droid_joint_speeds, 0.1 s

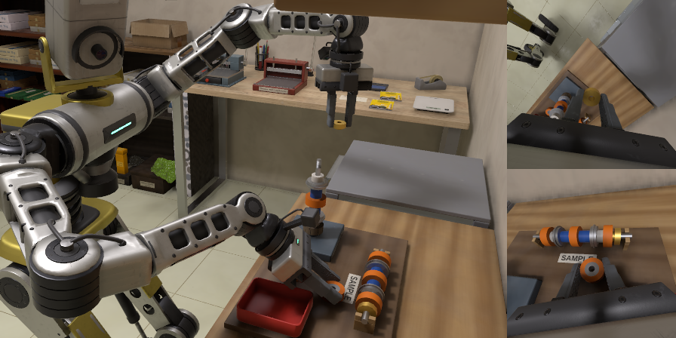R joints 79 41 -87 103 -143 59 64, 591 -121 36, 75 16 -64, 21 -98 0, 40. L joints 131 20 -129 58 -47 94 142, 537 198 234, 0 0 -100, 90 44 0, 29. Torso joints 336. Base. Camera 648 -786 554, -27 87 -41, 95 31 2

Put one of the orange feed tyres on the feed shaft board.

[-0.02, 0.01, 0.00, -0.01, -0.01, -0.02, 0.00, 0.73, 0.00, 0.00, 0.00, -0.01, 0.00, 0.00, 0.00, 1.00, -0.001, 0.000, 0.000, 0.00]
